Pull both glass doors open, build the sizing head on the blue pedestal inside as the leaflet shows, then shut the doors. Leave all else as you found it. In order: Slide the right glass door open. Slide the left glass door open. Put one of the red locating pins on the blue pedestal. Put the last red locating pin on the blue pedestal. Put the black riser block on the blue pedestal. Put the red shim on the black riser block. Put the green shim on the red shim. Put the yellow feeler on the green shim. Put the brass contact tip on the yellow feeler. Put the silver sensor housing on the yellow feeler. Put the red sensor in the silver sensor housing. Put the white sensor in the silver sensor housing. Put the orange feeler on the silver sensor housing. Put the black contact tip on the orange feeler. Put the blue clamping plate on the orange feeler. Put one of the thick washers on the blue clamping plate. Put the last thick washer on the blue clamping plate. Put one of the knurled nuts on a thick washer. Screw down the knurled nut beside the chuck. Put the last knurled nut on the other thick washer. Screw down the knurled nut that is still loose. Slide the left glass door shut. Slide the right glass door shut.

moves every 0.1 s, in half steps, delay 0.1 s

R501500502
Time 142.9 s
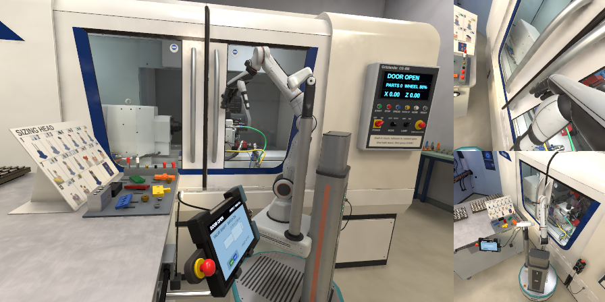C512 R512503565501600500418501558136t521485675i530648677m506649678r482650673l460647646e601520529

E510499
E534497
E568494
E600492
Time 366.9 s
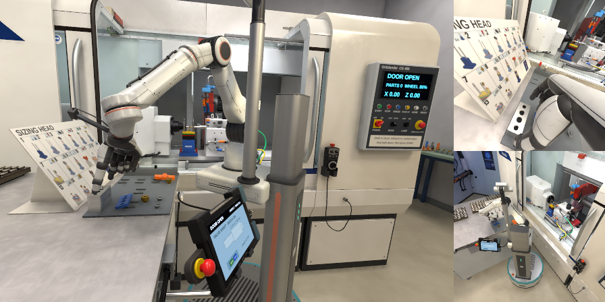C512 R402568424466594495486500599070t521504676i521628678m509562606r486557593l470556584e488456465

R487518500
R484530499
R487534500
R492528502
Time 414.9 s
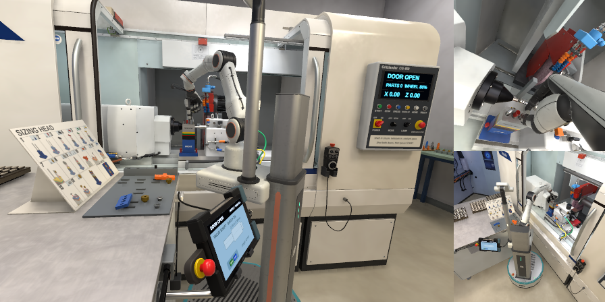C512 R435526656499600500513500599000t522552677i523582678m509564589r486561579l469559572e496450537

R501508497
R501508497
R501510497
R502508499
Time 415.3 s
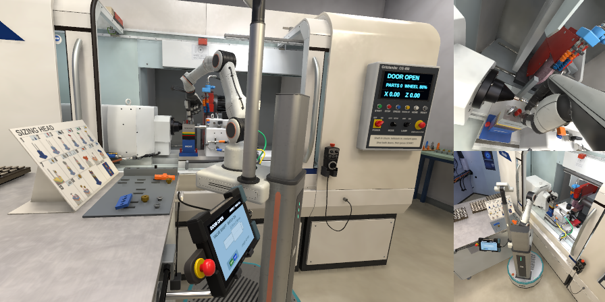C512 R435529656499600500513500599000t522552677i523582678m509564589r486561579l469559572e496450537

R502506499
R503506496
Rt500509497
R501498497500500500500
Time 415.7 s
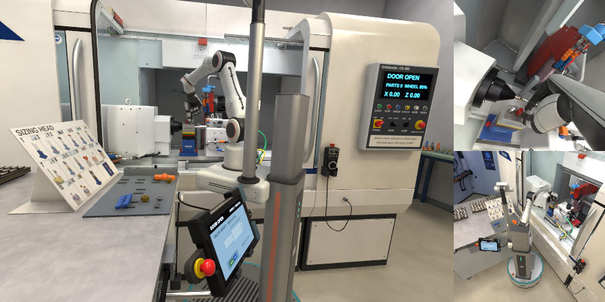C512 R436531656499600500513500599000t522552677i523582678m509564589r486561579l469559572e496450538

hold
hold
Rt500507498i500493498
Rt500502499i500498499
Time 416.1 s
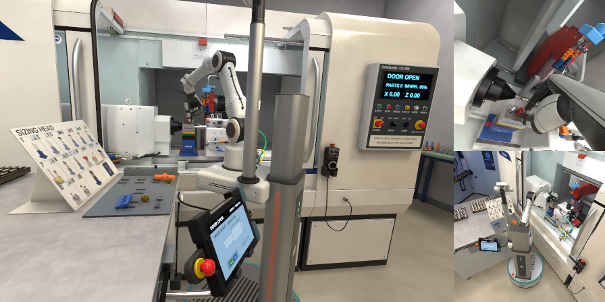C512 R435531656499600500513500599000t522552677i523583678m509564589r486561579l469559572e495450538

Rt500499500i500501500
Rt500499500
Rt500498500i500502500
Rt500498500i500502500
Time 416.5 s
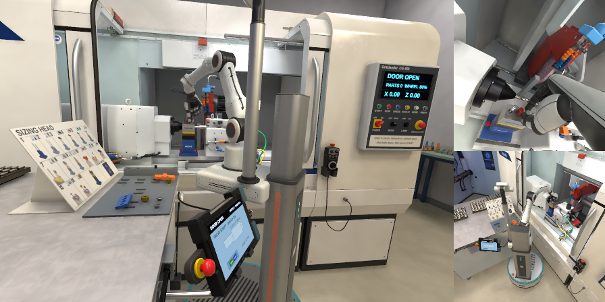C512 R435531656499600500513500599002t521551677i523584678m509564589r486561579l469559572e495450538

Rt501497500i500503500
Rt500497500i499501500m500500503r500499502l500499502
R502496499m500498509r500495505l501496504
R502486499m500499506r500499507l501497507
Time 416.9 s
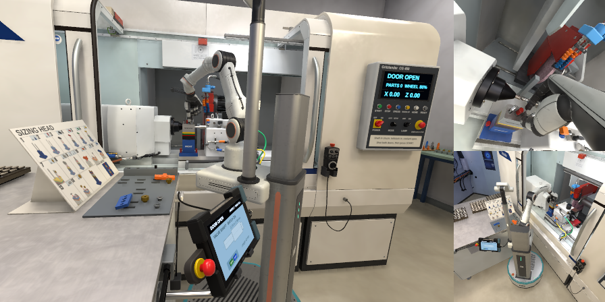C512 R435531656499600500513500599006t522548677i523587678m509564590r486561580l469559573e495450538

R504476494m500497507r500499505l501499505
R505466470m499498506r500500503l501500503
R507462447r500500503l500500502
R511466432m500500503r500500503l500500502
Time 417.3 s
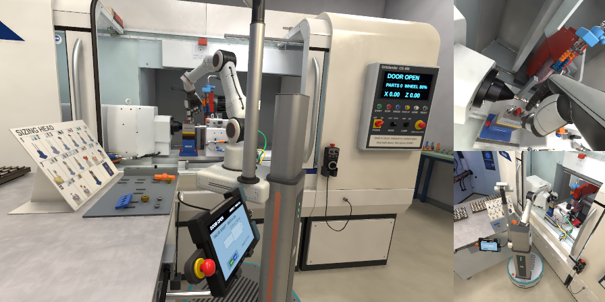C512 R436527654499600500513500599006t521547677i522587678m509560600r486558587l470556579e497449536

R510476426m500501503r500500503l500500502
R509482428r500500503l501500502
R510482435m500501502r500500503l501500503
R509484442m500501502
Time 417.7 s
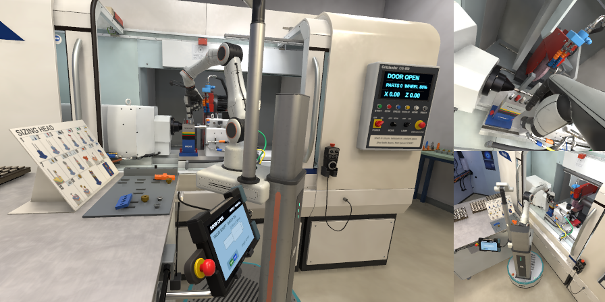C512 R438522641499600501513499599006t521547677i522587678m509561603r486558590l469556582e503444524

R508488454r500499502
R505494473
hold
R502500499
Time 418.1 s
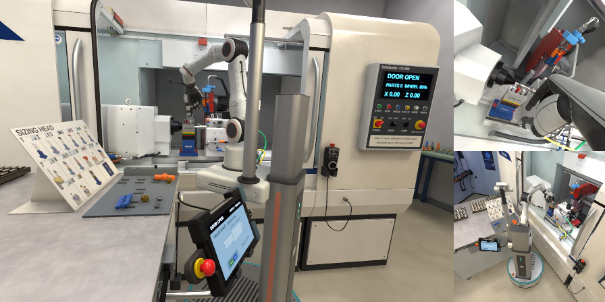C512 R439519629499600501513499599006t521547677i522586678m509562606r486557594l470556584e508442517

hold
R502500495t500497500i500502500
R500506473498508501500t500492500i499508500
R498514447499514503500t500487500i499513500
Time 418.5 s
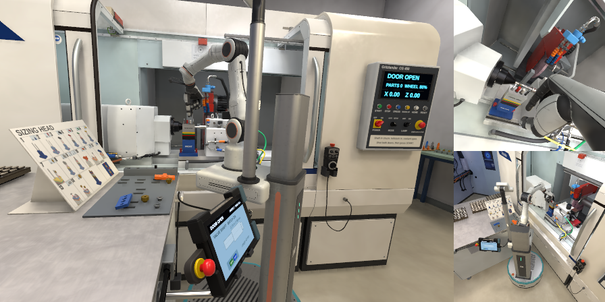C512 R439519629499600500513500599007t521546677i522587678m509562606r486557594l470556584e508442517

R497520421500520504500t500484500i499517500
R496526402498526505500t500483500i500517500
R494532389497530504500t500486500i500514500
R493536383497532504500t500491500
